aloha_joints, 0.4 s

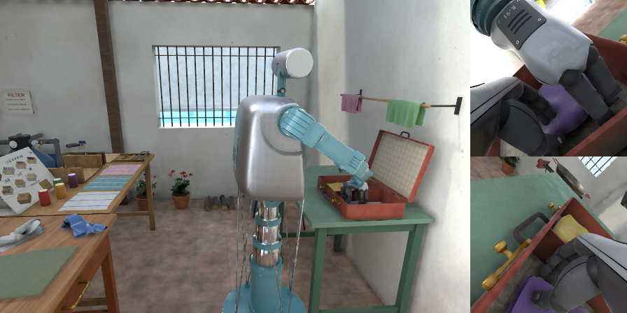R joints 61 -9 -94 37 102 -40 -60, 450 116 41, 1 0 -100, 1 100 0, 25, tips 15 27 124, 21 67 125, 4 66 126. L joints 61 11 -77 28 110 -60 -92, 525 117 40, -1 1 -100, 1 100 1, 25, tips 15 -27 124, 21 -68 125, 4 -67 125. Torso joints 403. Base. Camera -269 -1193 682, 9 96 -27, 100 -9 0
[1.060, 0.195, -1.351, 0.490, 1.928, -1.043, -1.614, 0.26, 0.015, -0.027, 0.124, 0.021, -0.068, 0.125, 0.004, -0.067, 0.125, 1.058, -0.153, -1.640, 0.643, 1.787, -0.697, -1.045, 0.26, 0.015, 0.027, 0.124, 0.021, 0.067, 0.125, 0.004, 0.066, 0.126, 0.403, 0.000, 0.000, 0.000]

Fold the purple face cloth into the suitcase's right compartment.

[1.067, 0.233, -1.359, 0.570, 1.916, -1.036, -1.562, 0.05, 0.016, -0.042, 0.120, 0.021, -0.059, 0.123, 0.004, -0.061, 0.123, 1.079, -0.128, -1.654, 0.707, 1.768, -0.694, -0.988, 0.25, 0.015, 0.027, 0.124, 0.021, 0.067, 0.125, 0.004, 0.066, 0.126, 0.403, 0.000, 0.000, 0.000]
